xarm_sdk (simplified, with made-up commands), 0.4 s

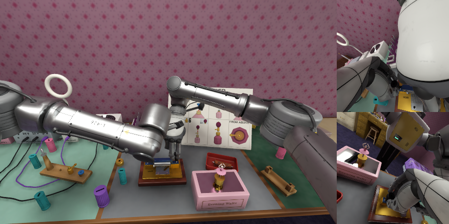R 599 -58 898, 0 0 -100, -95 32 0, 17, tips 16 33 134, 26 66 135, 7 67 135, -11 47 60. L 598 56 897, 0 0 -100, -86 -52 0, 17, tips 16 -34 134, 25 -68 136, 6 -67 134, -12 -46 60. Base. Camera 148 -4 1300, 89 -4 -45, -5 -100 0
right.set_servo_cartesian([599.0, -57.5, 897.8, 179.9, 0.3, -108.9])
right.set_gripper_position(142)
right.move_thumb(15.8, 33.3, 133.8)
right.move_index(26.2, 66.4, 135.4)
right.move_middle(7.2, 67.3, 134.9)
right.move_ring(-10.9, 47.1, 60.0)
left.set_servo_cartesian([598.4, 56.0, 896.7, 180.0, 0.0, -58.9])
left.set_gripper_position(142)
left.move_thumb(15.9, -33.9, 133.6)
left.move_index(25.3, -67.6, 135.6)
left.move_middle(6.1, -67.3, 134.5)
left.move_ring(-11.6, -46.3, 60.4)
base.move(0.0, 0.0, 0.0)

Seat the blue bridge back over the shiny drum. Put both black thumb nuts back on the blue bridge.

right.set_servo_cartesian([599.2, -57.4, 890.2, 180.0, 0.2, -108.9])
right.set_gripper_position(18)
right.move_thumb(13.7, 46.2, 129.9)
right.move_index(24.8, 58.9, 133.5)
right.move_middle(7.1, 62.2, 132.9)
right.move_ring(-10.9, 46.5, 60.4)
left.set_servo_cartesian([598.3, 55.7, 889.6, 180.0, 0.1, -58.9])
left.set_gripper_position(20)
left.move_thumb(14.9, -46.0, 130.5)
left.move_index(24.3, -61.4, 133.6)
left.move_middle(6.0, -61.8, 132.2)
base.move(0.0, -0.2, 0.0)
